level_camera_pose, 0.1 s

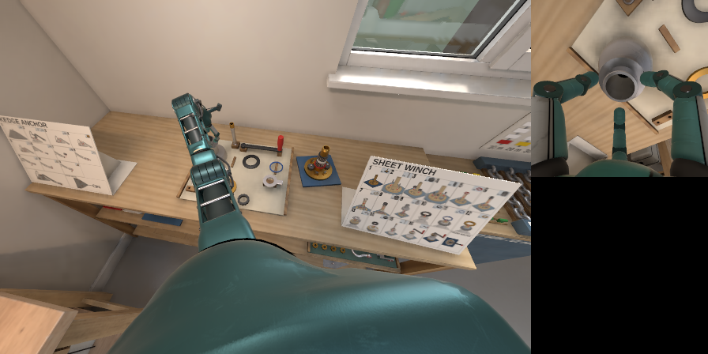R -262 555 597, -2 99 13, 11 14 -98, 64, tips 0 -40 153, 35 20 153, -35 20 152. Base. Camera 704, 0 83 56, 100 0 0
R434639399498599513511514402064t500500500i500500500m500500500 B500500500

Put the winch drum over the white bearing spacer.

R435643399499599514511514402064
